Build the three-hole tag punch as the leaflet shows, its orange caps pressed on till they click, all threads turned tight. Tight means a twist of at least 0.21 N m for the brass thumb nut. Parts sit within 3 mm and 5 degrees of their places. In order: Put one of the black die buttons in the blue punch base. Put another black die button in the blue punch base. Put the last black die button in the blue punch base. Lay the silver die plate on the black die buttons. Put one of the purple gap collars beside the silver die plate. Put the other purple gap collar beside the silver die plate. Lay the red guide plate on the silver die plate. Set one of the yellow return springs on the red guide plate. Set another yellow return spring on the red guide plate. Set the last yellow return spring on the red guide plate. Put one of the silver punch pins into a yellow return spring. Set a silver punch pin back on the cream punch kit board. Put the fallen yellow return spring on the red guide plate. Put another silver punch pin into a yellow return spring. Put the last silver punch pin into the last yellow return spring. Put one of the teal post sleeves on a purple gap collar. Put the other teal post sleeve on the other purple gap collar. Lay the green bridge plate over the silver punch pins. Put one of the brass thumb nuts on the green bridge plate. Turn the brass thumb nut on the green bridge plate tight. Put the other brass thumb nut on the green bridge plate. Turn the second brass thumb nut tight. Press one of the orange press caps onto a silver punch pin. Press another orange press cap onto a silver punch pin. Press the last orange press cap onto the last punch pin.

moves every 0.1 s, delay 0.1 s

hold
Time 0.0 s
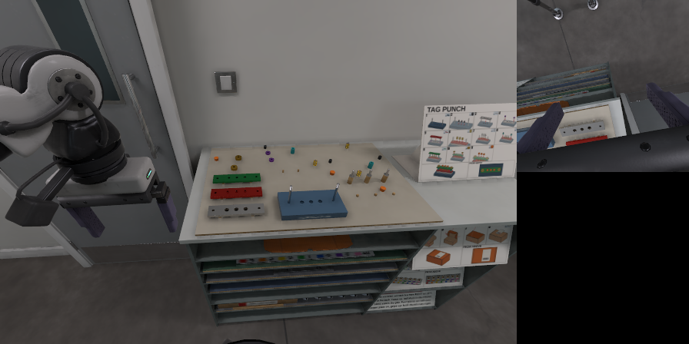C539 R453576307499600501400499492110e422546226 E495539

Re497505503
Re493512508
hold
Re496506504
hold
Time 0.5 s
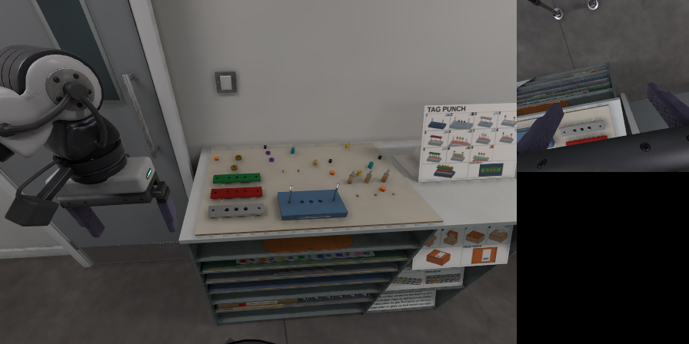C539 R453576307499600501400499492110e420549228 E495539

hold
hold
B501499500
B504495500
B510489500
B516483499
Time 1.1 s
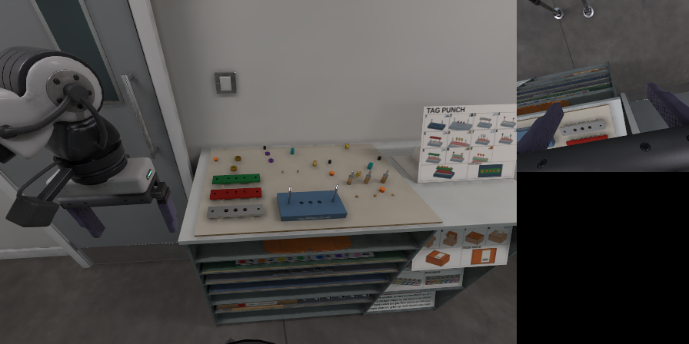C539 R453576307499600501400500492110e420550228 E495539

B521477499
B526472499
B530468499
B533465498
B536461498
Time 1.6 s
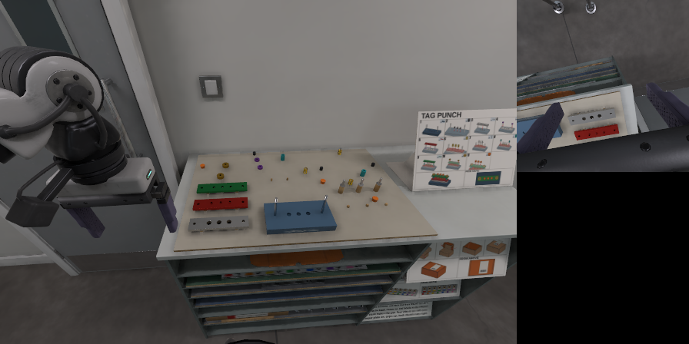C539 R453576307499600501400499492110e419550228 E495539

B538459499
B539458499
B540458498
B539458498
B538459499
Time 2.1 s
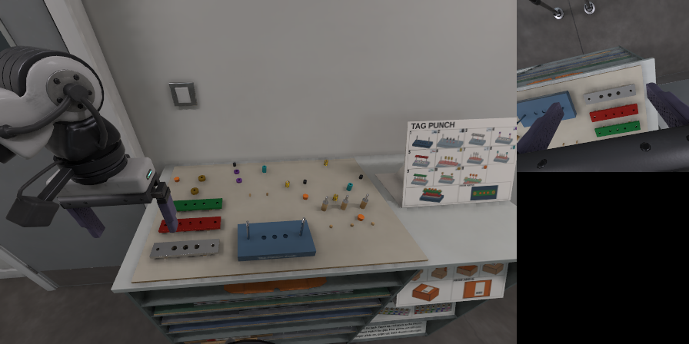C539 R453576307499600501400499492110e419550228 E495539

B535461499
B533465498
B529469498
B525474499
B520478500
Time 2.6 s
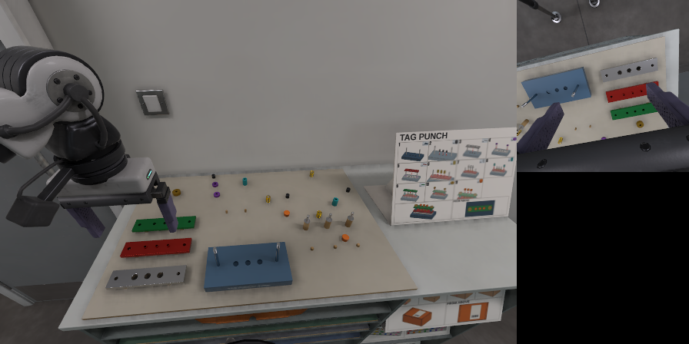C539 R453576307499600500400499492110e419550228 E495539

B515484500
B509490499
hold
hold
hold
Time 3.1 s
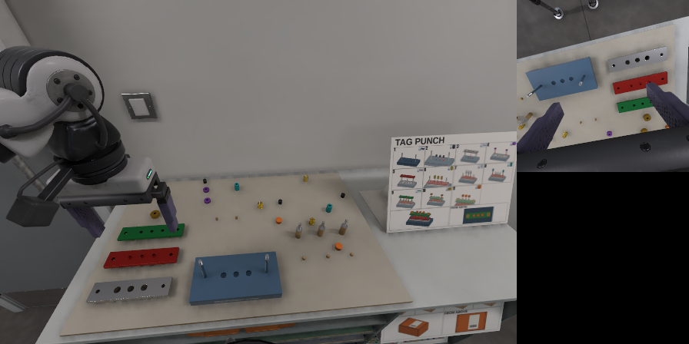C539 R453576307499600501400499492110e419550228 E495539

hold
hold
hold
hold
R500495501
R502491502500501500460
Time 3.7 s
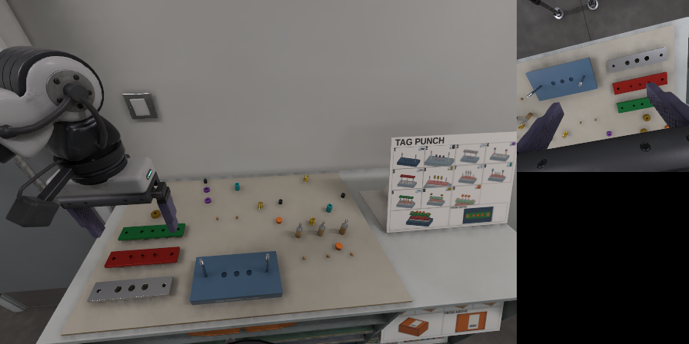C539 R453576307499600501400499492110e419550228 E495539

R506491507500504500460
R512495513500508500460
R519505522500512500500
R525515529500516500500e496498537
R529523533500519500460
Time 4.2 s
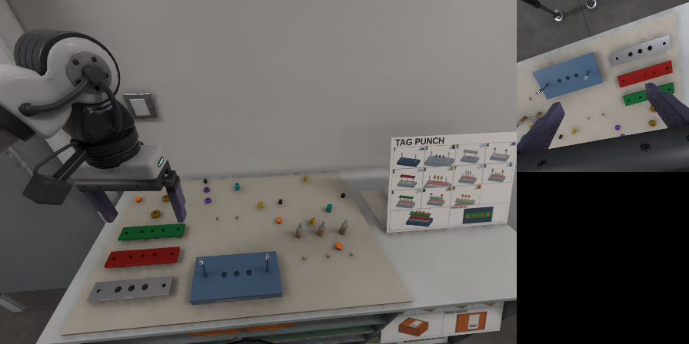C539 R459575314499600500400499506093e418548241 E495539

R531527534500520500460
R532529535500520500463
R532529535501520499500e502510550
R532529535501521499500e505509548
R532529536501521500500
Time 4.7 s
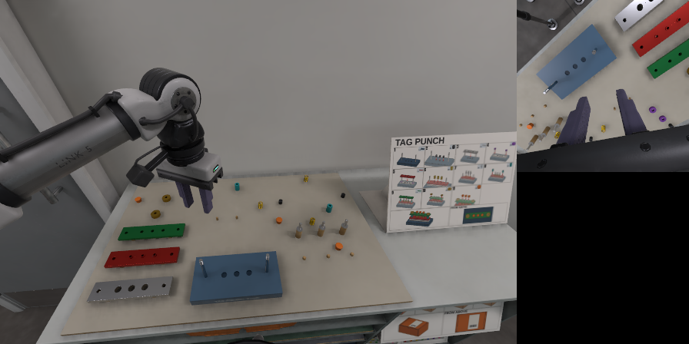C539 R475589332500600500409500542035e419551267 E495539

R532529536501520500500
R532530536500520500500
R532530535500520500500e516515547
R532529535501520499500e519514544
R531529536501521499500e521516542
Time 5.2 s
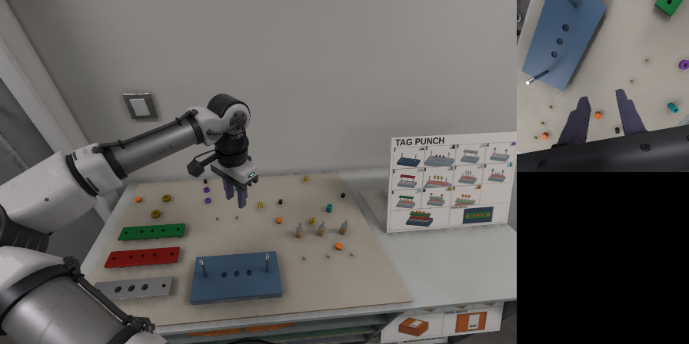C539 R493605351500600500431500572035e427559293 E495539

R531529536501521500500e523518541
R532530536501520500500e526519540
R532529535500520500500e528518537
R531529535500520500500e530519535
R531529535501520499500e531519532
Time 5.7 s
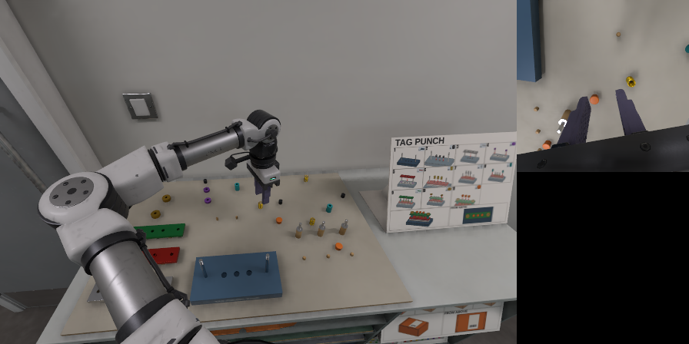C539 R510620369500600499462501593035e442568314 E495539

R528529533501519499500e530516527
R524528529501516500500
R518524521501512500500
R512520514501508500500
R505514507
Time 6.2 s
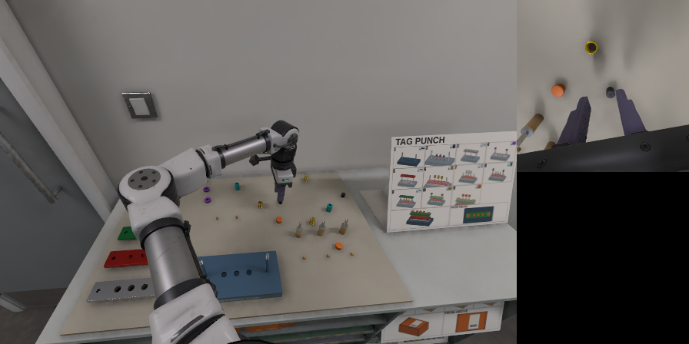C539 R523634384500600500490500600035e455576325 E495539

R501508503
hold
hold
hold
R500505500
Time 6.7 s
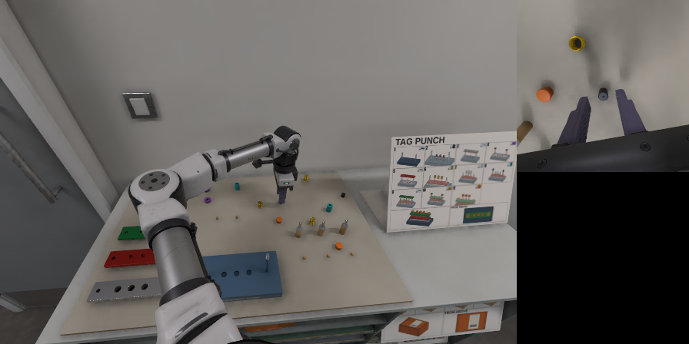C539 R523637385500600500492500600035e455577325 E495539

R501509500
R501512500
R500511500
R500506500
R500502500
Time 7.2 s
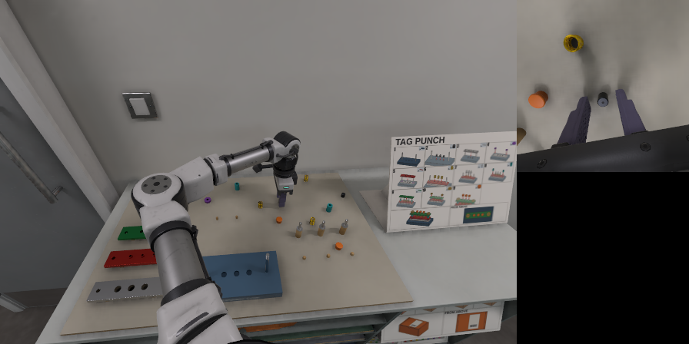C539 R524641385500600500492500600035e455580325 E495539

hold
R500500500500500500465
hold
hold
hold
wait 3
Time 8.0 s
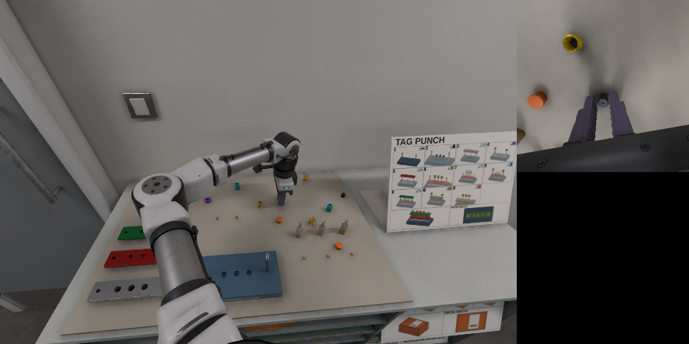C539 R524641385500600500492500600013e455580326 E495539

hold
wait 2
R500495499
R499490497e499491499
R496485491
R493483482
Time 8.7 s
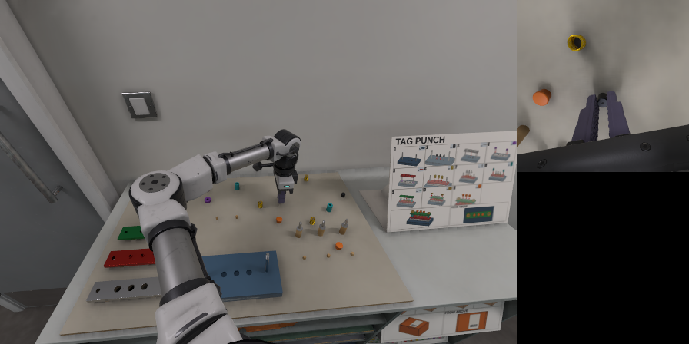C539 R523637383500600500492500600013e454577324 E495539

R489484471
R485487461e472492479
R483491455e468492474
R482494452499500499500e469494472
R481496451e469497469
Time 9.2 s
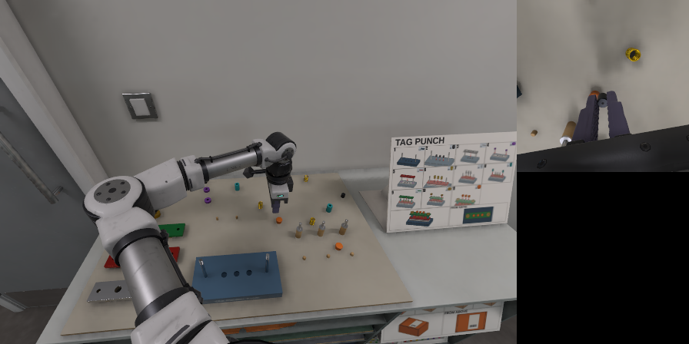C539 R515632363500600501492499600013e439574313 E495539

R481496451e471498468
R481495451e472497466
R482495451e473496464
R482495451e476496463
R482496451e477498461
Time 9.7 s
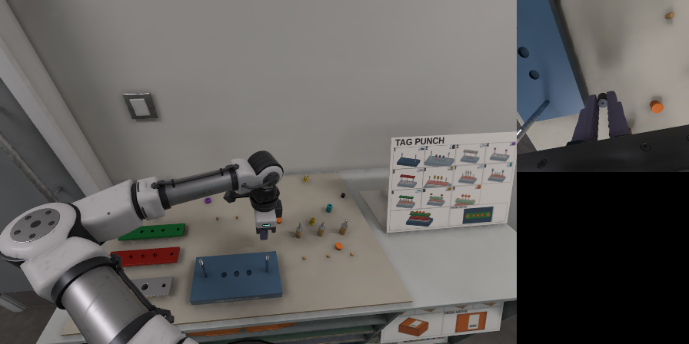C539 R505630337500600501492499600013e425572294 E495539

R483498456e480499462
R486501462
R490504473
R494507482
R497508491
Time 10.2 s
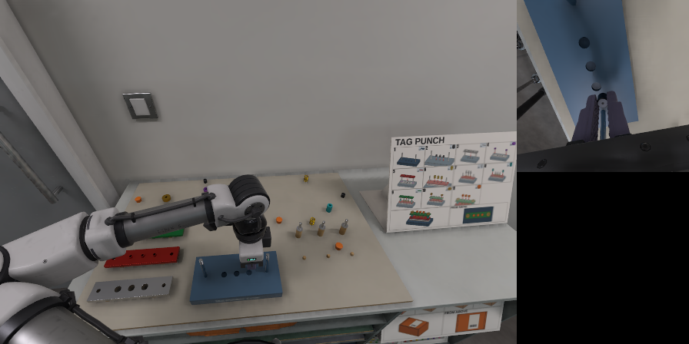C539 R498631319500600500492500600013e417573279 E495539

R499506497
R500503500
hold
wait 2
R499501500
R497502500
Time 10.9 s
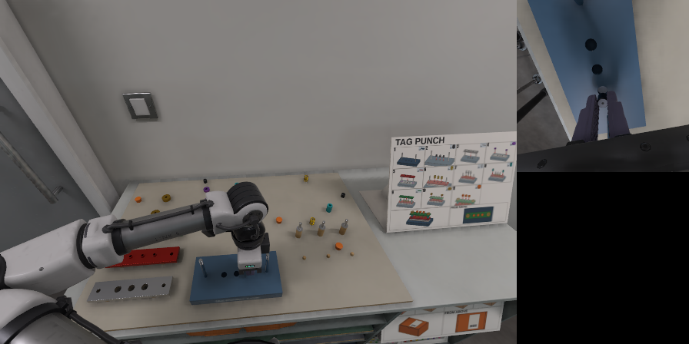C539 R497633319500600500492500600013e417574278 E495539

R497504500
R499505500
R500505500
R500505500
R500504500
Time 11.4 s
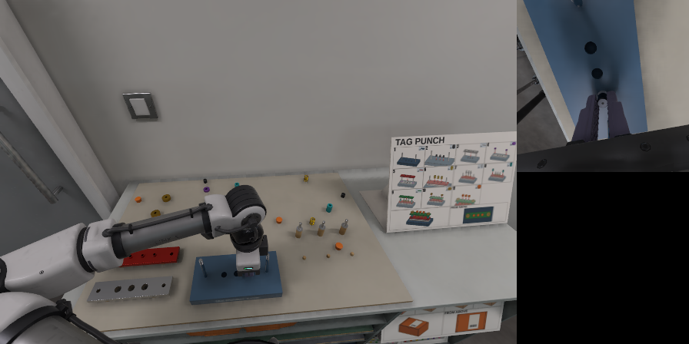C539 R497636319500600500492500600013e416575278 E495539

R500503500
R500503500
R500503500
R500502500
R500502500
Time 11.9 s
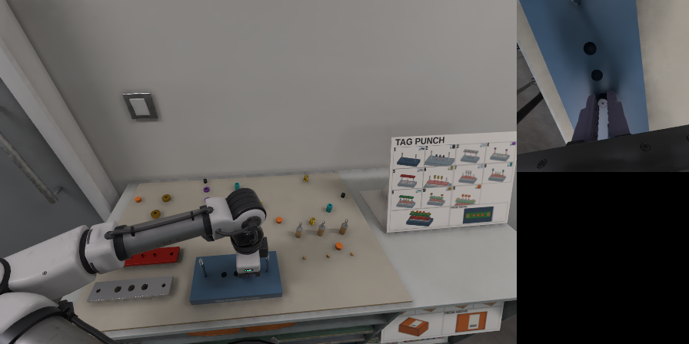C539 R497637319500600500492500600013e416576278 E495539

R500502500
R500502500
R500502500
hold
hold
R500500500
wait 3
R500500500500500500511
hold
hold
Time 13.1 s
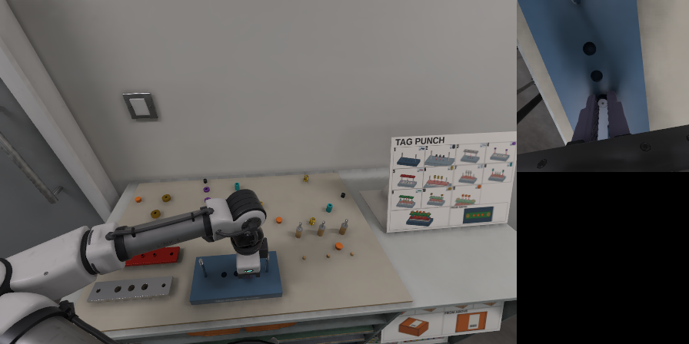C539 R497638319500600500492500600013e416576278 E495539

hold
hold
hold
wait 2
R500495500
R501488501500500500510
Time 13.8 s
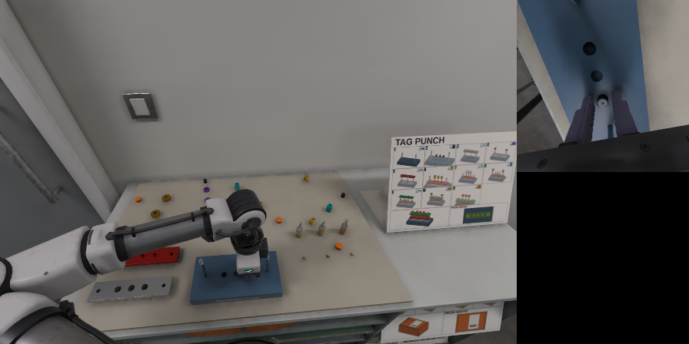C539 R497638319500600500492500600024e416576278 E495539

R503477503
R505468505
R508461508e506479510
R512459512e509475515
R518467517
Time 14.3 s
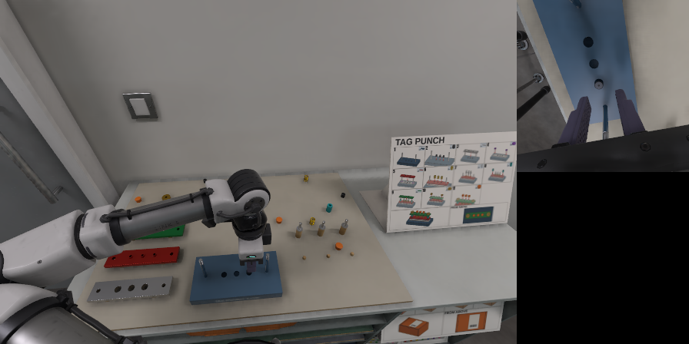C539 R500622321500600500492500600034e419567282 E495539

R525480522
R531494528
R535503531
R538508533e532496543
R539510534e535497541
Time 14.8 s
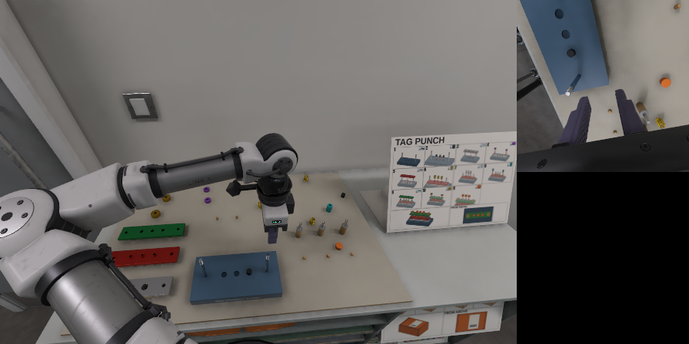C539 R515615335500600499492501600034e433562303 E495539

R539510534e537500539
R539510535e537503536
R539511535501500500500e538505533
R539511534e539506530
R539511534e542507528
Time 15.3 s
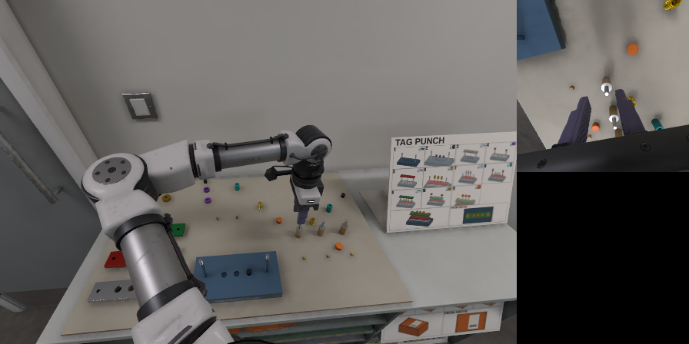C539 R536620353500600499492501600034e454564322 E495539

R538510535e542508525
R538511535e543508522
R538511535e545508520
R539511534e545509517
R539510535e548510515
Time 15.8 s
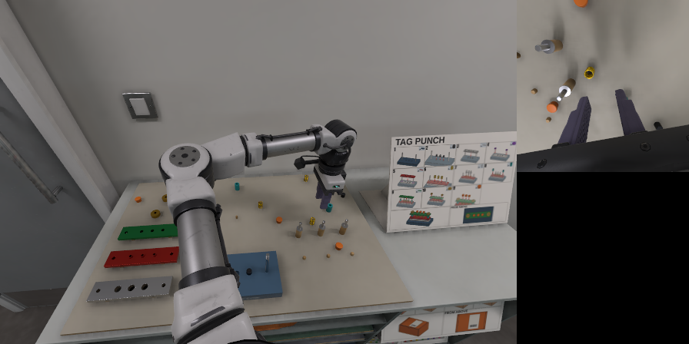C539 R557625371500600499492501600034e477568334 E495539

R539510535501501500500e550511512
R538511534e552511509
R534513531e548511505
R529513528
R520514520
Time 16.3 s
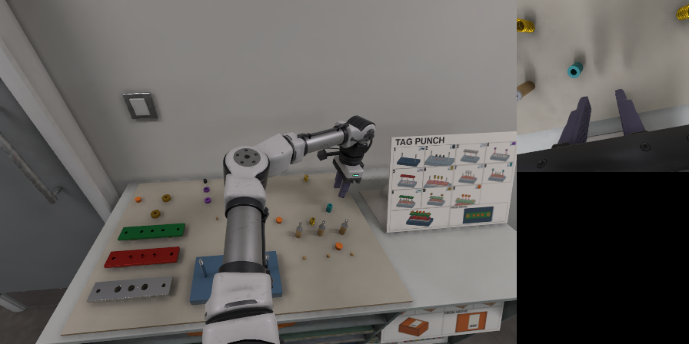C539 R577631388501600499493501600034e504574338 E495539

R513513513
R506511507
R502507503
R499503501501500500500
R499501500
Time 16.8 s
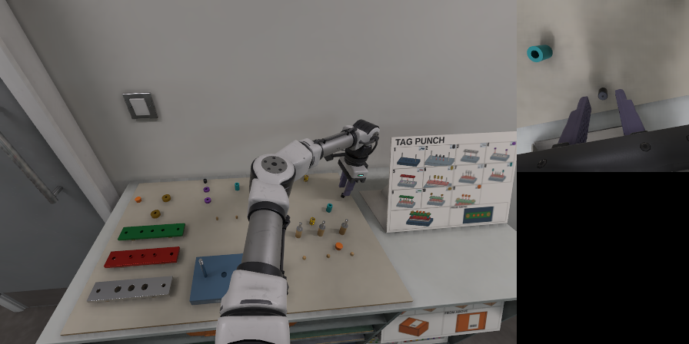C539 R582636393501600500493500600034e510577337 E495539

hold
hold
R501502500
R502505500
R503509499
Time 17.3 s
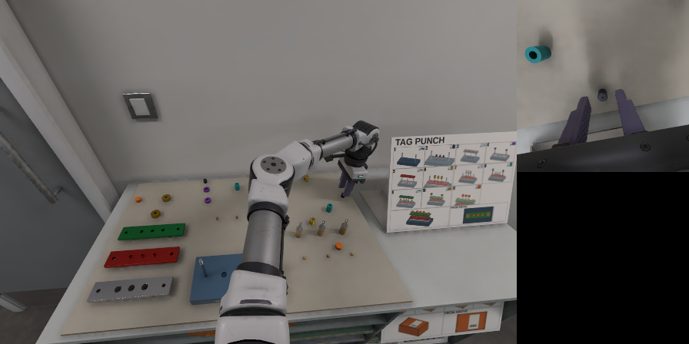C539 R582637393501600500493500600034e510578338 E495539

R502511499
R501510499
R500508500
hold
hold
